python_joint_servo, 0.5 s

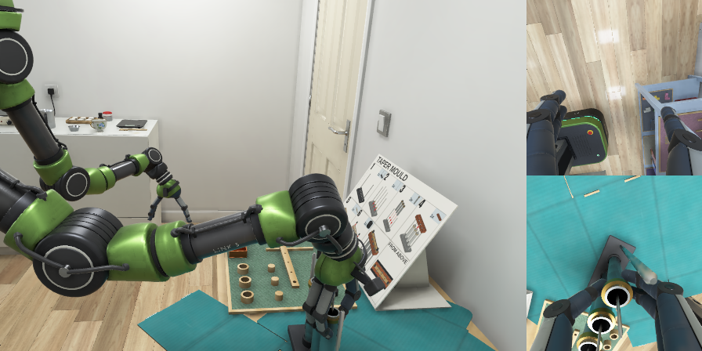R joints 9 45 65 22 -79 145, 759 -289 962, -2 -2 -100, -88 -47 3, 17, tips 0 -17 144, 12 18 146, -12 17 146. L joints 54 16 77 38 -79 107, 441 594 749, 1 0 -100, 96 -28 1, 126, tips 0 75 145, 12 -74 147, -12 -74 147. Torso joints 600. Base. Camera 532 -807 1407, 17 93 -33, 98 -17 5
right.servo_j([0.159, 0.789, 1.140, 0.392, -1.377, 2.524])
right.gripper.move(0.017)
right.move_thumb(0.000, -0.017, 0.144)
right.move_index(0.012, 0.018, 0.146)
right.move_middle(-0.012, 0.017, 0.146)
left.servo_j([0.936, 0.286, 1.339, 0.669, -1.382, 1.869])
left.gripper.move(0.126)
left.move_thumb(0.000, 0.075, 0.145)
left.move_index(0.012, -0.074, 0.147)
left.move_middle(-0.012, -0.074, 0.147)
torso.move(0.600)
base.move(0.000, 0.000, 0.000)

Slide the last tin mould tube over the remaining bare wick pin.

right.servo_j([0.159, 0.788, 1.134, 0.393, -1.370, 2.520])
right.gripper.move(0.022)
right.move_thumb(0.000, -0.019, 0.144)
right.move_index(0.012, 0.021, 0.146)
right.move_middle(-0.012, 0.021, 0.146)
